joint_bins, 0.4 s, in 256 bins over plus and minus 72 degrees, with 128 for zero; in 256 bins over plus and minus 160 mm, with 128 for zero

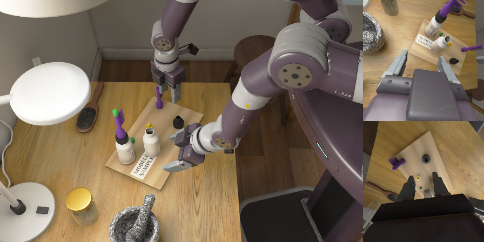R joints 16 37 20 99 0 25 -46, 435 -295 922, -2 0 -100, -51 86 1, 45. L joints -33 35 35 95 -2 -25 14, 473 -87 918, 52 -36 -77, -42 -90 14, 80. Torso joints 770. Base. Camera 557 442 1765, -12 -59 -80, -97 23 -2

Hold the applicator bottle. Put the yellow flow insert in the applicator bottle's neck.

124 158 123 98 130 133 110 88 127 157 134 101 110 88 115 193 128 128 128 128
